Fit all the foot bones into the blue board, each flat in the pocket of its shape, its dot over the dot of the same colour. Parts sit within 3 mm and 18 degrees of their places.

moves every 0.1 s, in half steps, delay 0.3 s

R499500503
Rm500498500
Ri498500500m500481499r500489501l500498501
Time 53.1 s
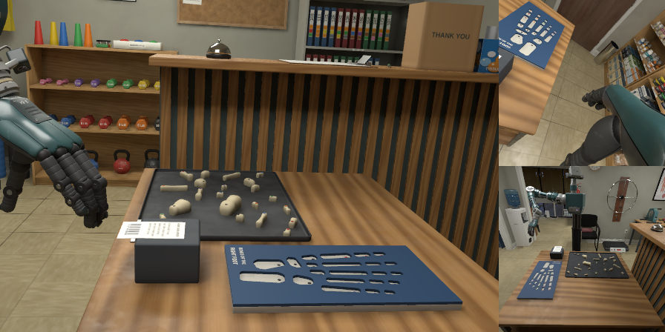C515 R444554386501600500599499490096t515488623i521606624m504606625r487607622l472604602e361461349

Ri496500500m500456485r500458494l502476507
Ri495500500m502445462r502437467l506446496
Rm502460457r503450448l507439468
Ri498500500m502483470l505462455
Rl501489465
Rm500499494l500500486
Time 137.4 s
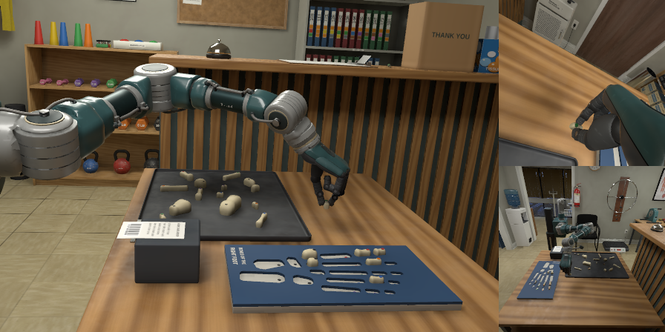C515 R551584489502599511596501472000t515537625i516557626m506544566r490541559l478541554e450533522

R552500393503588497500
R550498395502584495500
R546500401501580493500
R538510418501566493500
R529524439500550496500
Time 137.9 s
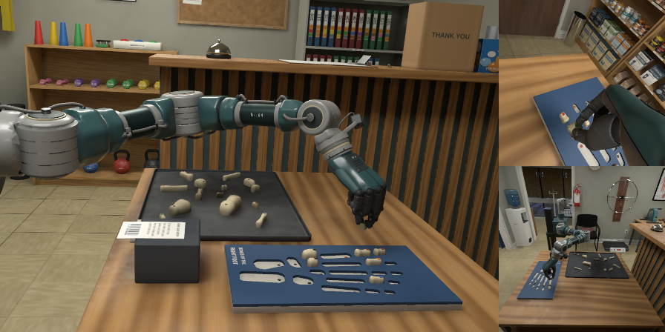C515 R564584464512599508555500416000t515537625i516557626m506544566r490541559l478541554e470547512

R515532464501530497500
R506534483
R500528494502504499500
R497522499
R497512499500500500500
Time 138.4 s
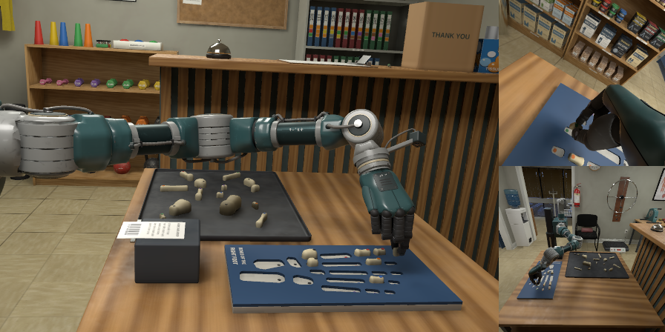C515 R573590448518598502512500401000t515537625i516557626m506544566r490541559l478541554e481553500

hold
hold
hold
hold
R498500501
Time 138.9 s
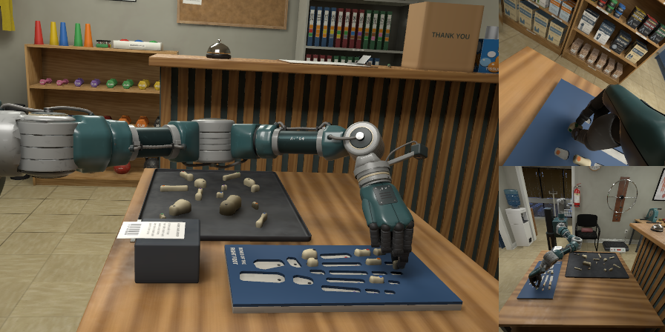C515 R573594448518598502511500401000t515537625i516557626m506544566r490541559l478541554e481554500

hold
Rt502508497i501493498r499501499
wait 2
R498504496500508500500
R496510495500514500500
R496512495e509502490
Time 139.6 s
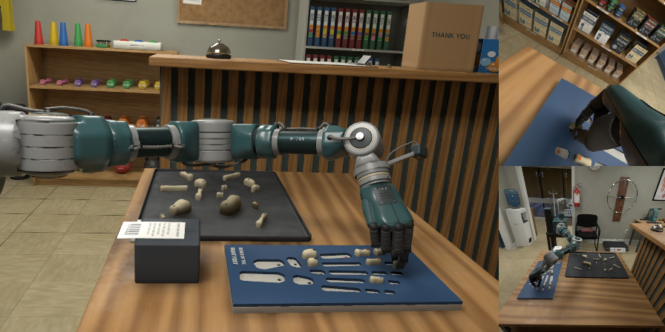C515 R573594448518598502511500401000t515537625i516558626m506544566r490542559l478541554e481554500

R497510497e504500494
R495506498e505502496
R496502500501500502500t501505498i501494498e508502493
R500502500499500518500t500502500i500498500e526496468
R506502500498500531500t500499500i500501500
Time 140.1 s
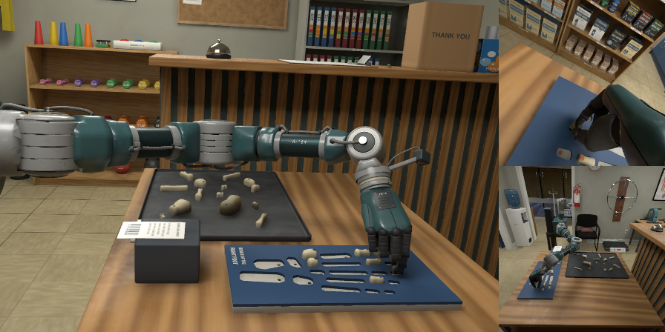C515 R572597447518598501505500400000t515537624i516558626m506544566r490542559l478541554e482555499

R506504498498500527500t500499500i500501500
Rt500498500i500502500
Rt500498500i499503500
Rt500496500i499505500m500500501r500500501l500500501
R497500499t500496499i499505499m500499503r500500503l500500502
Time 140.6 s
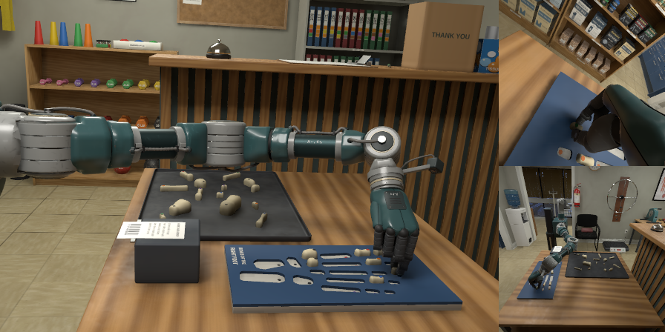C515 R573597447501600499505499400001t515535625i516559626m506544566r490542559l478541554e488554491

Rt500496499m500498504r500500504l500500503
R497498499t500497500m500499504l500500502
R497490497t500499500i500499500m500501505r500499505l501498504
R497480499t501506499i501494499m500501502r500499502l501499502
R496466502500498500500m500501498r500500499l501500499
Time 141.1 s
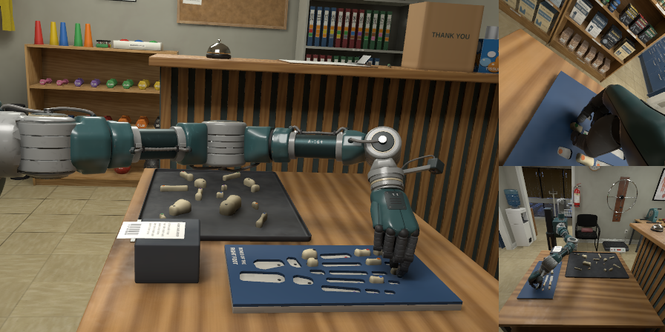C515 R573597448501600499505499400007t515531624i515564625m507542570r490541562l478541557e487554492

R491458510500496500500t500495500i500505500m500500501r500500501l500500501
R480450530500486500500t499490501i499509501
R468448554500474500500l500500501e461482557
R455464585500458500500l501500500
R442486608500448500500
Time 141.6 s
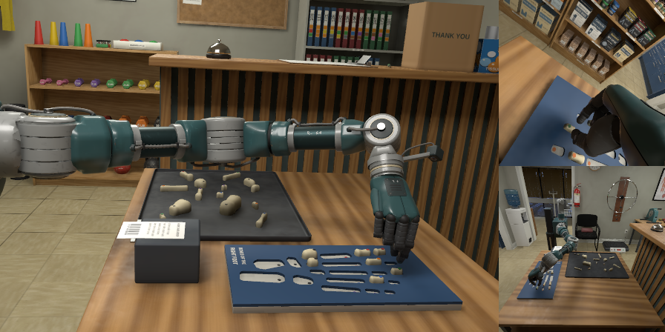C515 R571589450501600499510499400010t515529624i516565625m507543573r490540565l478539559e485551495

R437498621500442500500i500501500
R434500624500440500500e393496582
R434500624500438500500e392488570
R434500624498438501500e395486555
R434500624498438501500e397482544
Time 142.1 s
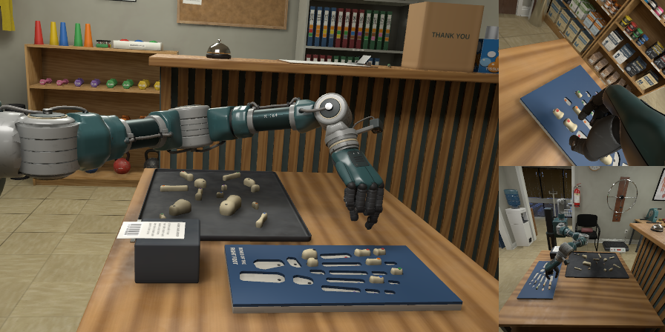C515 R557584478502600500553499415016t515525624i515568625m507543574r490540566l479539559e461549518

R434500624501438502500
R434498624501440502500
R434498624500440500500
R434498626500438500500e423480512
R434498624500438500500e431472506
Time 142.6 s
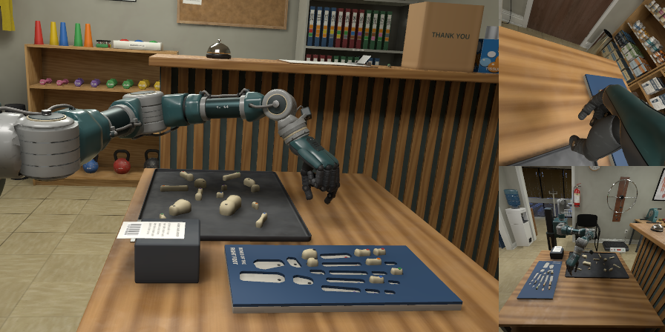C515 R540584511501600500590499457016t515525624i515568625m507543574r490540566l479539559e434545529

R434500624501438502500e442474502
R434500626501438502500e452482500
R434498626500438500500e462480498
R434498624500440500500e473482498
R435498621500440500500e481484497
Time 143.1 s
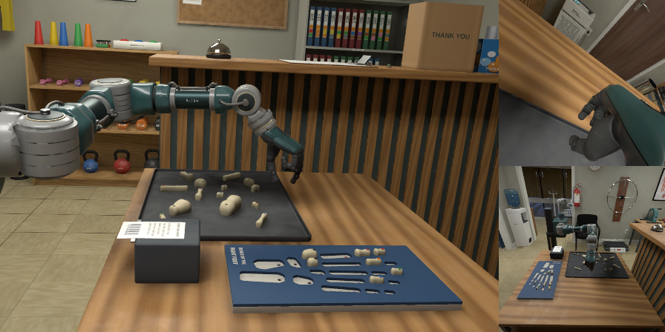C515 R523585544500600500599500512016t515525624i515568625m507543574r490540566l479539559e416539531

R439502615500444500500
R450510594503454501500
R461522570501466502500
R479530539500478500500
R489532515
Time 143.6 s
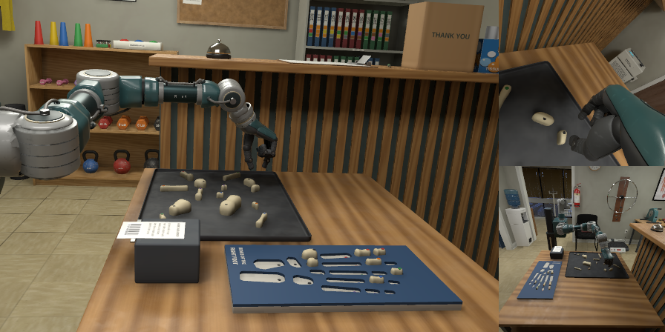C515 R507585575501600500581500558016t515525624i515568625m507543574r490540566l479539559e411536530

R496528502
R497522499503500501500
R499512498
hold
hold
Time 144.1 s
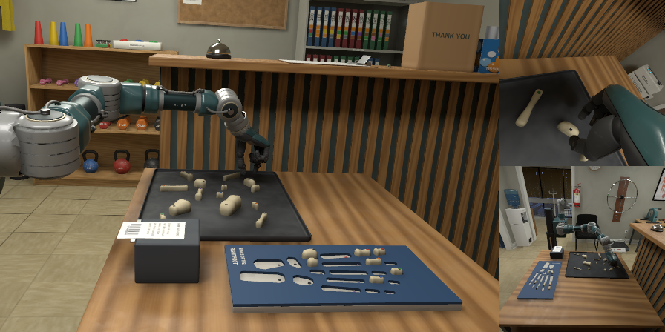C515 R504593581500600500575500566016t515525624i515568625m507543574r490540566l479539559e411540530

hold
hold
R498498496
hold
R498496496
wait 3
R502506499500502500500
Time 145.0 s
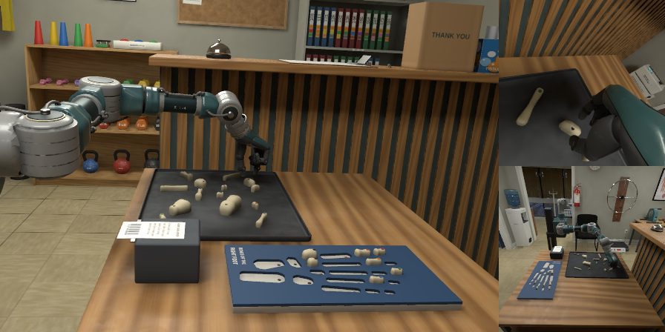C515 R504593580500600500575500566016t515525624i515568625m507543574r490540566l479539559e411540531

R503514501498504501500e512510502
R502522499e512510502
R499522498500502500500t501503500i500497500
R498518496t500505500i500495500
R499510498i500495500
R499504498t500504500i500495500
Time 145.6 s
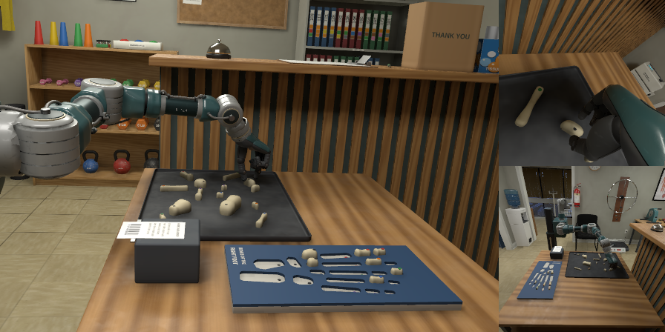C515 R504597581500600499576501565015t515525624i515568625m507543574r490540566l479539559e412541531

Rt500504500i500495500
Ri500495500
Rt500504500
Rt500502500i500496499
Rt500505499i501493498m500500498r500500498l500500498
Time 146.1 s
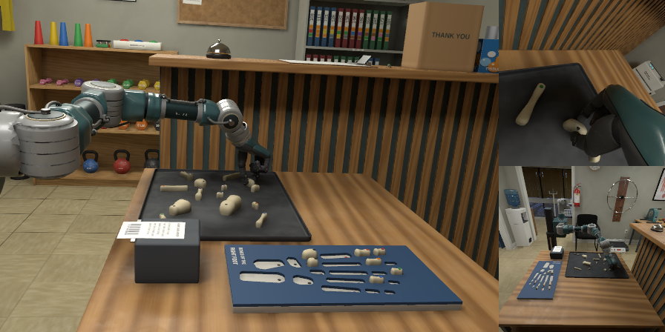C515 R504599581500600499576501565006t515531624i515561626m507543574r490540566l479539559e412542531

Rm500500497r500500497
R499490498t500507498i501492498m500500497l500500497
R498480496t501507498m500500497r500500497
R498466494500502500500m500500497r500500497l501501498
R498456490500506500500m500500497l501501498
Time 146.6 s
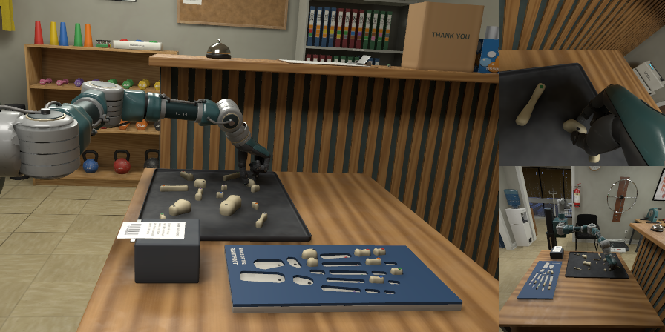C515 R504599581500600499576501565005t515532625i516559626m507543571r490540563l479539557e412542531

R502448473502520499500
R507444454502536499500m500501498r500501498l500500498
R508454430503554501500e478496498
R512470413501568502500e480508499
R514486402501578502500
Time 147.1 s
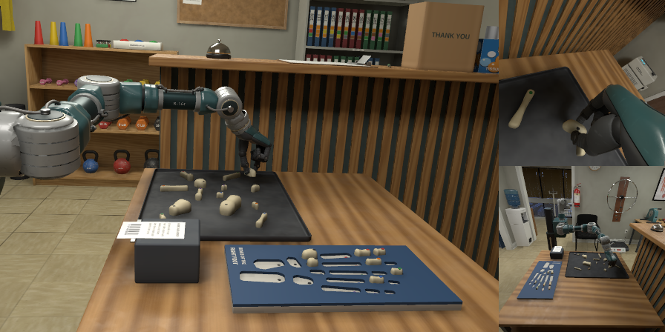C515 R505588576500600500585500553004t515532624i516559626m507544568r490541560l479540554e409538530

R514496397502582499500
R516498396502582499500
R516500396502582499500
R515500394500582500500
R515500394500582500500e534526504
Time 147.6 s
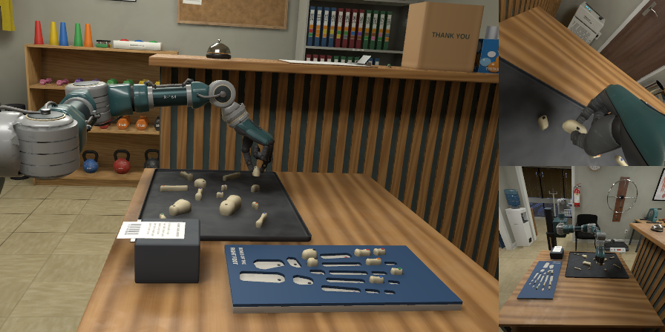C515 R509584552500600503599500489005t515532624i516559626m507545567r490541559l479540553e405544530

R515498394502584499500e546520503
R515500394502584499500e555520502
R516500396500582500500e565520500
R516500396500582500500e576516497
R516500396499582498500e579508494
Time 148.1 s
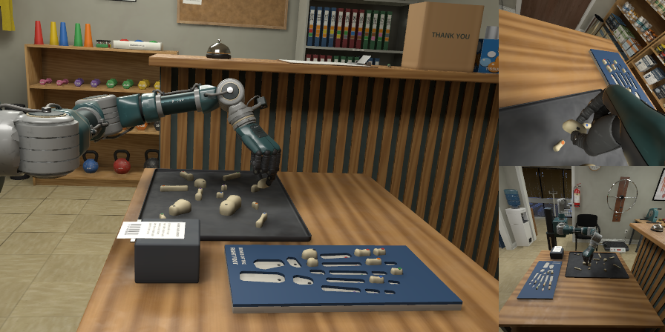C515 R514584525503600504565501424005t515532624i516559626m507545567r490541559l479540553e413551531

R515500394499582498500
R514498397499582498500
R514498397499582498500
R515498399499582498500e598486471
R516498396499582498500
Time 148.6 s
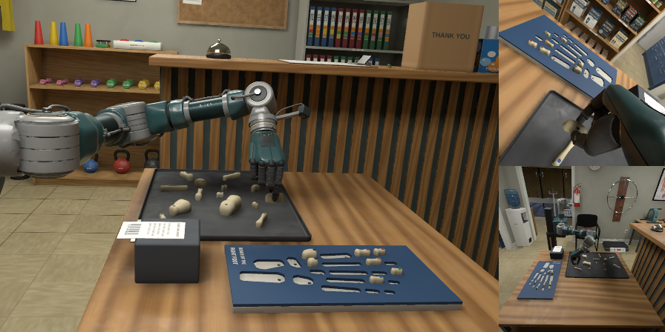C515 R519584496507600499490500401005t515532624i516559626m507545567r490541559l479540553e433553529

R514498397500582500500
R516500396499580498500
R516498401499578498500
R514500406499574498500
R510508423500562500500
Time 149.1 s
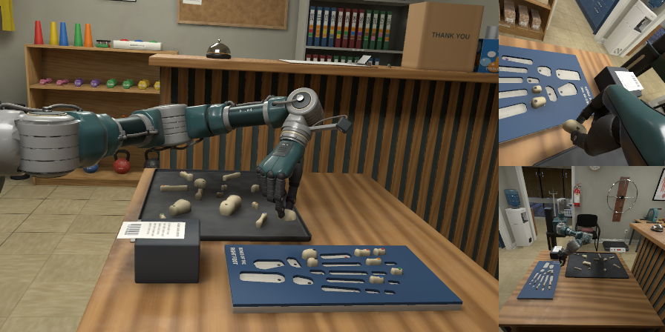C515 R523584472506600494430500428005t515532624i516559626m507545567r490541559l479540553e460551519

R506516441500546500500e543368446
R504524466500526500500e524382462
R501530480499514498500e517434472
R503530490499506498500
R499524498
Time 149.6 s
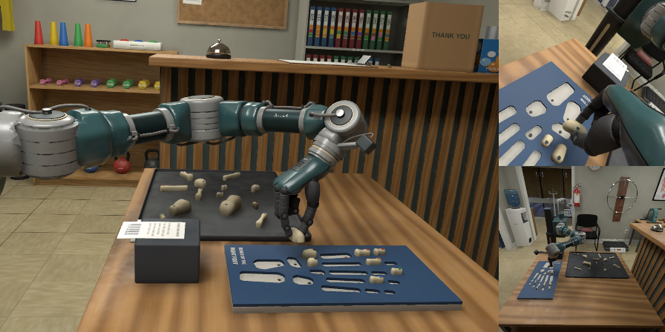C515 R526587455502600492405499469005t515532624i516559626m507545567r490541559l479540553e475537506

R498512501
hold
hold
hold
hold
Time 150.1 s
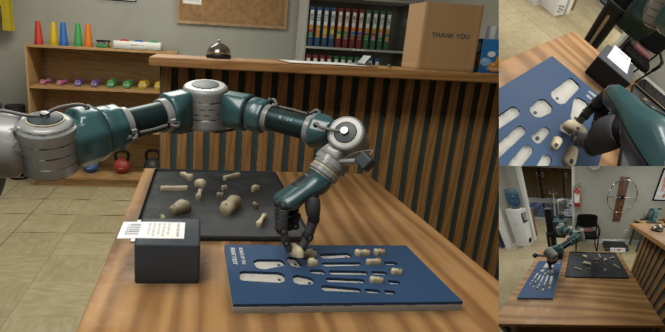C515 R526592454503600491404500472005t515532624i516559626m507545567r490541559l479540553e476536504

hold
R499500498
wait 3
R495504498497504503500
R495510498496506506500
R497512497
R497512497
R497510497
R497510499
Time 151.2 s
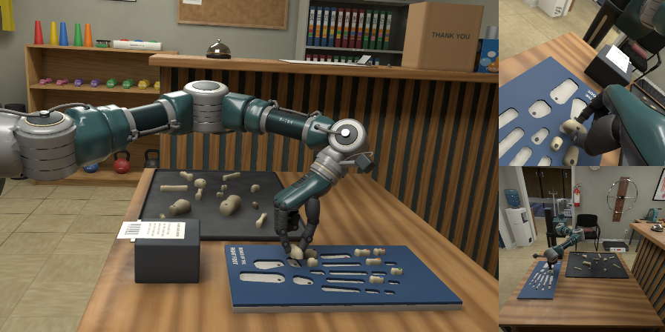C515 R526594454500599489403497474005t515532624i516559626m507545567r490541559l479540553e477537504

R498506501
R498502501t501505499i501495499
R497502499507500501500t500502500i500498500
R498506494515500505500t500499500i500501500
R500504494512500504500t500499500
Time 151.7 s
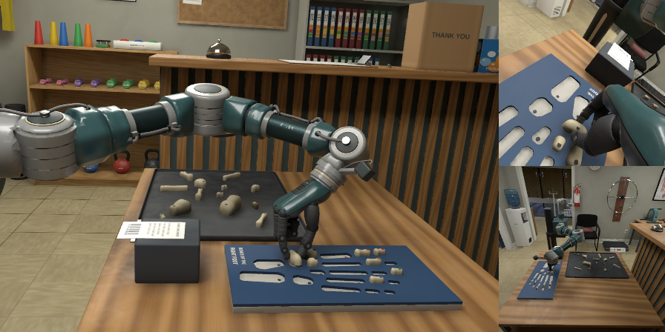C515 R526596454500599489403497474005t515532624i516559626m507545567r490541559l479540553e477538504

Rt500498500i500502500
R497500499502500499500t500497500i499502500
R497500499t500494499i499507499m500500501r500500501l500500501
Rt500493500i500505499m500500502r500500503l500499502
Rt500495500r500500504l501498503
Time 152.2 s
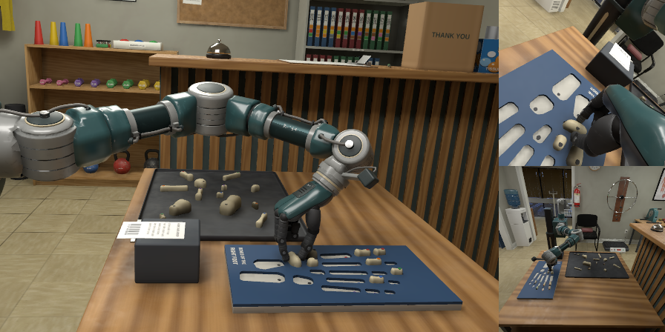C515 R526597454498600496403497474008t515530625i515561626m507545567r490541559l479540553e479537502

Rt500499500m500500502l501498503
Rm499500502r500500502
Rr500500502l500500502
R499496498m500500502r500500502
R499488498m500500502r500500502
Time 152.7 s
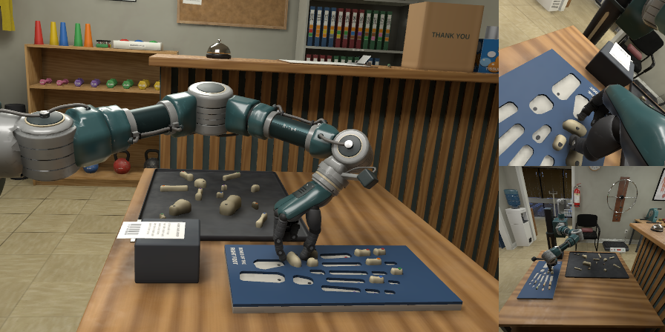C515 R525597454498600497403497474015t515526624i515567625m507544570r490541563l479538557e479537502

R498476501t500500501m500500502l500501501
R495462504500498500500m500500502r500499501e497480499
R490452517500492500500t500504500i500497500m500499503l500501501e486468508
R479446539500482500500i500496499m500499501e466466527
R468454569500470500500i500499500m500500501e440474550
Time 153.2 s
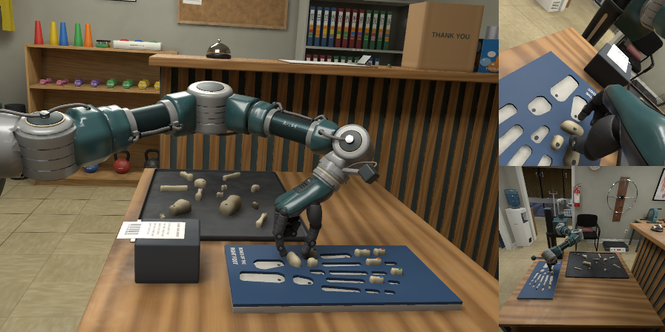C515 R526593454498600496404497474015t515525625i515567625m506544572r490541566l479539559e478535502

R456474598500456500500t500503499i500498499e416484569
R449494618502448499500t500505499i500496499m500500498r500501498l500500498e398494574
R443500627502444499500t499500500i499500500m500500501r500501500l501500500e390498568
R442500629503442501500t500503500i500498500m500500499r500500499l501500499e389498556
R444500628501442502500t500503499i500497499m500500497r500500497l500500498e391500544
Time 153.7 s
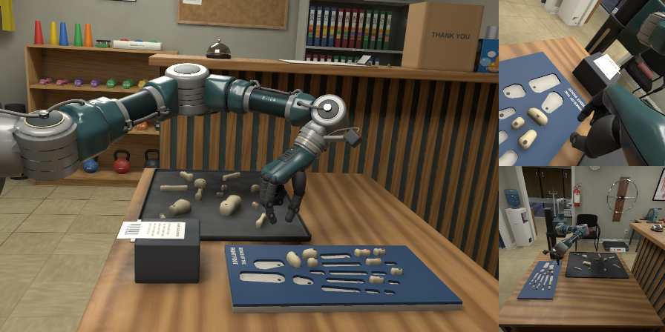C515 R517584474499600497416498446007t515531624i516563624m506544574r490540566l478539559e459528516

R444500628501442502500t500499500i500501500m500500501r500500501l500500501e397504533
R444500628503442501500t500497501i500502501e402504525
R442498629503442501500m500500502l500500502e410506517
R442498629503442501500m500500501e421510513
R444500628503444501500e434510507
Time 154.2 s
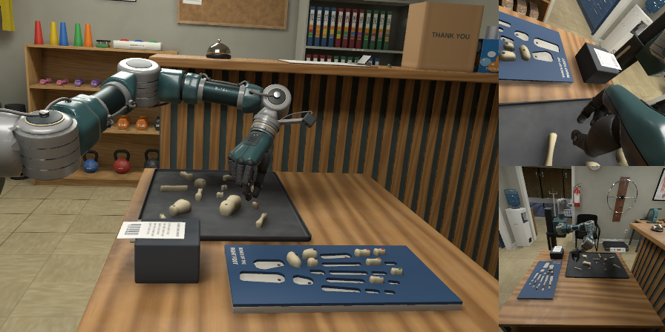C515 R502584509500600498455498411007t515531624i516563625m507543574r490540565l479539559e430528527

R446500623503446501500e448508504
R452506610503450501500e460512503
R460522587503460501500e474522504
R473536561503472501500e489522505
R487538531503486501500e497524503
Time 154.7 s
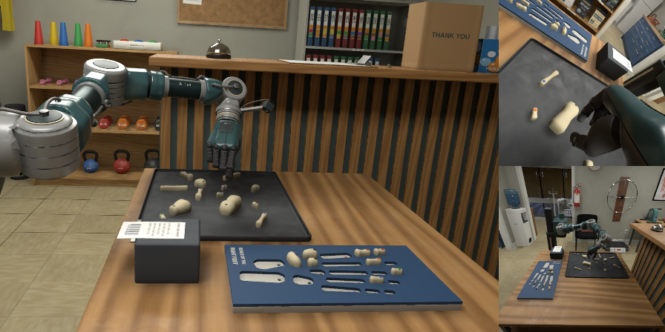C515 R488585542500600499503499400009t515530625i516564625m507543575r490541566l479539560e412531529

R494532511502494499500e502518504
R497526499e504518505
R497516497
R498506496
hold
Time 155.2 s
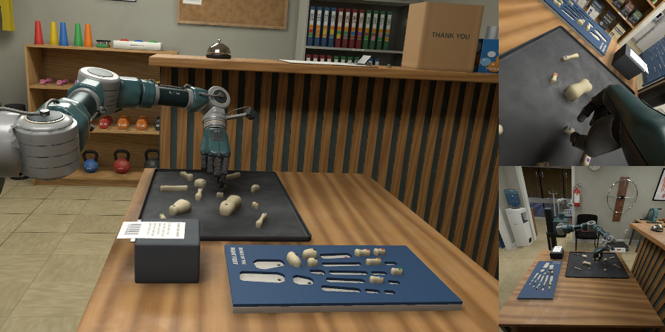C515 R485594551500600500517500401009t515530625i516564625m507543575r490541566l479539560e410536530

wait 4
R498498496
hold
hold
hold
R497504499501494502500
R497512499503488501500
R499516498
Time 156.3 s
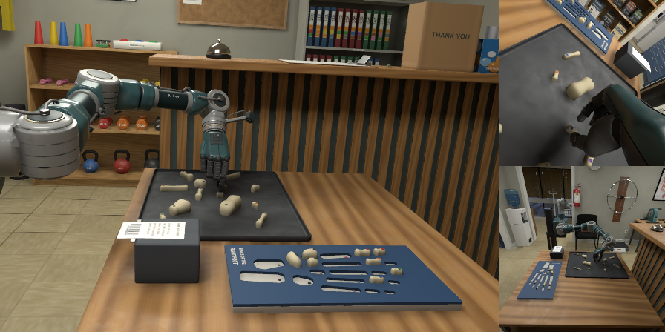C515 R485595550500600500517500401009t515530625i516564625m507543575r490541566l479539560e410536530

R498516496t500504500i500498500
R498514496t500506500i500495500
R497510499t500506500
R497504499t500506500i500495500
Rt500505500i501495500
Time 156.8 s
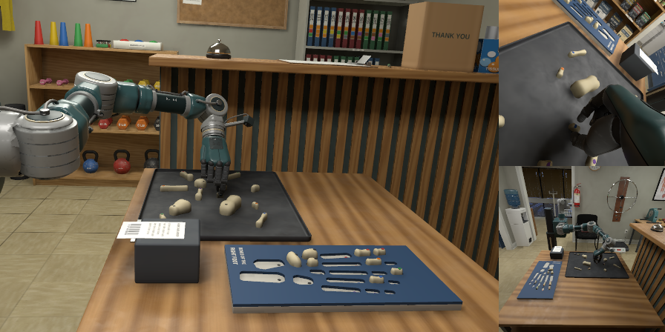C515 R484599550499600501522501402003t515534625i516560626m507543575r490541566l479539560e408538530

Rt500502499i500498499
Rt501506498i501495498m500500498r500500498l500500499
R499500498i501495498m500500497r500500497l501500497
Rt501507498i501494498m500500497
R499498498m500500497r500500497l501500497
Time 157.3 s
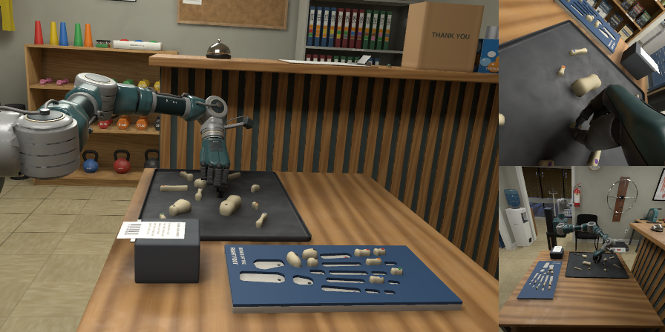C515 R484599550499600501522501402000t515537625i516558625m507543574r490541565l478539559e408538530

R499490498m500500497r500500497
R498480496m500500497l500500498
R500466494m500500497r500501498l500501498e506478498
R506456487
R522448469501500502500
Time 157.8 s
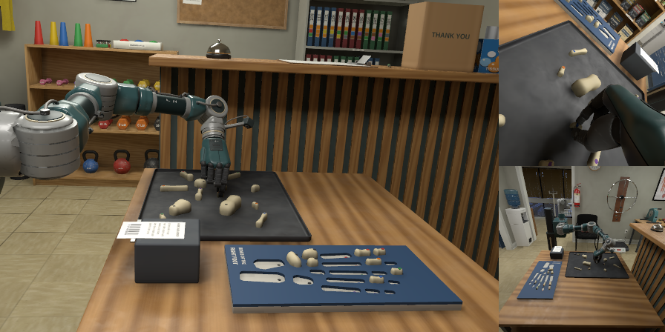C515 R485598550500600501522501402000t515537625i516558625m507544569r490540561l479539555e408538530

R539446447499502503500
R560456420498504505500e536470494
R575470398498504505500e552472494
R585484384500504504500e562478494
R587494380500504504500e572486492
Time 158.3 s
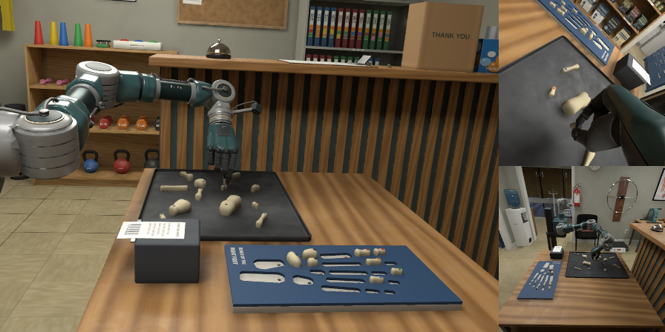C515 R492586540497600501521501402000t515537625i516558625m507544567r491541560l479540554e412530529

R589498380498504505500e582510495
R589500380498504505500e589522492
R589500380497504503500e594530488
R589498380499506503500e601528478
R589496380500506504500e607516465
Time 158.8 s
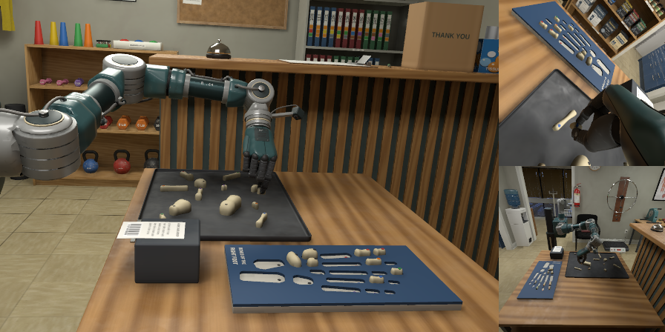C515 R516584510492600500517501401000t515537625i516558625m507544567r491541560l479540554e431528527

R589498380498504505500e612506452
R589498380498504505500e613502439
R587498380500504504500e615522432
R587498380500504504500e615536421
R587498380499504503500e611530407
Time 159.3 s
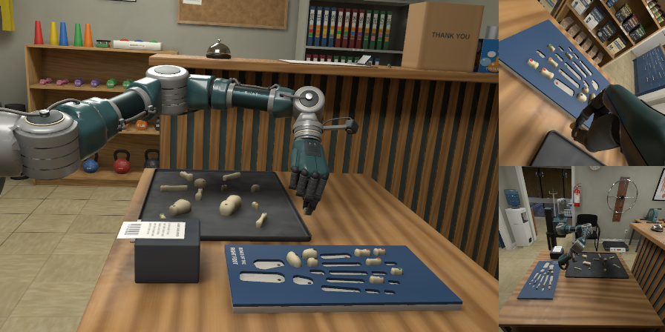C515 R540584479486599499513501401000t515537625i516558625m507544567r491541560l479540554e459531517

R586498383499504503500e605520391
R580500390500504504500e596518375
R566512408499504503500e577524382
R548526431501504502500
R527532461
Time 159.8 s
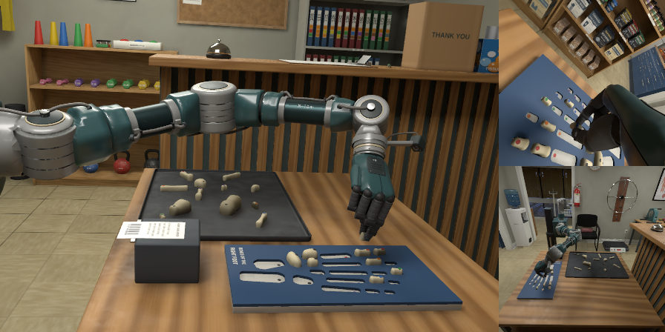C515 R563584449481598499509500400000t515537625i516558625m507544567r491541560l479540554e486537492

R510534481
R500528496
R498520501
R498512501
hold
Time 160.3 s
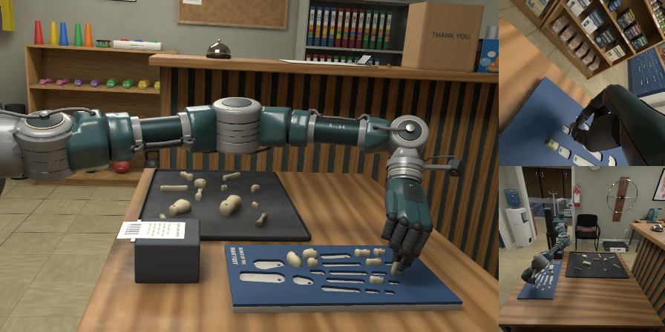C515 R570592439480598499507501400000t515537625i516558625m507544567r491541560l479540554e494542478

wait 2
R496498500
hold
R491502499
R488506498
R490506497
R495506498
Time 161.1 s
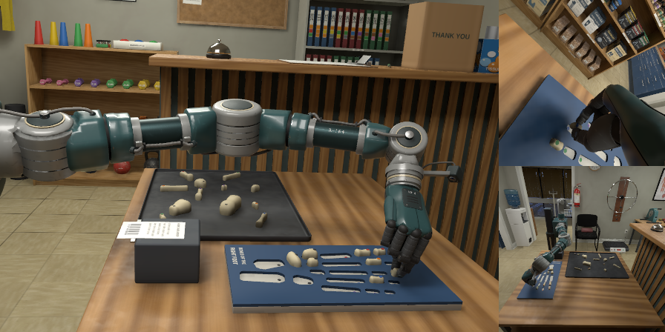C515 R570594439480598499507501400000t515537625i516558625m507544567r491541560l479540554e494542479

R497508497
R497510499
R497506499
R500502500t501505499i501496499m500500499r499500499
R499500498t500502500i500499500r500500499
